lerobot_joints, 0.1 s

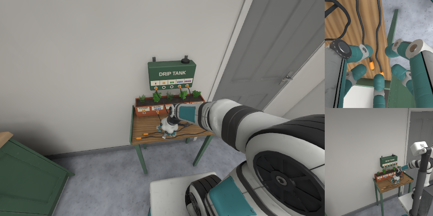R joints -9 -9 139 14 35 -119, 433 97 131, 24 18 -95, -47 88 5, 40, tips 0 -28 147, 27 -9 146, 17 23 146, -16 23 146, -27 -9 147. Torso joints 580. Base. Camera 22 175 732, 72 -10 -68, -14 -99 0
{"j1.pos": -9.2, "j2.pos": -9.0, "j3.pos": 139.2, "j4.pos": 14.1, "j5.pos": 35.0, "j6.pos": -119.0, "grip.pos": 25, "thumb_x.pos": 0.0, "thumb_y.pos": -27.9, "thumb_z.pos": 146.9, "index_x.pos": 26.9, "index_y.pos": -8.9, "index_z.pos": 146.2, "middle_x.pos": 16.5, "middle_y.pos": 22.9, "middle_z.pos": 146.5, "ring_x.pos": -16.2, "ring_y.pos": 22.7, "ring_z.pos": 146.4, "little_x.pos": -26.7, "little_y.pos": -8.6, "little_z.pos": 146.6, "t1.pos": 580.2, "forward.pos": 0.0, "left.pos": 0.0, "turn_left.pos": 0.0}

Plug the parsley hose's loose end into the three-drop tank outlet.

{"j1.pos": -17.2, "j2.pos": -3.0, "j3.pos": 134.1, "j4.pos": 10.4, "j5.pos": 35.6, "j6.pos": -113.8, "grip.pos": 25, "thumb_x.pos": 0.0, "thumb_y.pos": -27.7, "thumb_z.pos": 146.9, "index_x.pos": 27.4, "index_y.pos": -8.5, "index_z.pos": 146.5, "middle_x.pos": 16.9, "middle_y.pos": 22.6, "middle_z.pos": 146.7, "ring_x.pos": -16.2, "ring_y.pos": 23.0, "ring_z.pos": 146.4, "little_x.pos": -26.9, "little_y.pos": -8.7, "little_z.pos": 146.8, "t1.pos": 580.2, "forward.pos": 0.0, "left.pos": 0.0, "turn_left.pos": 0.0}
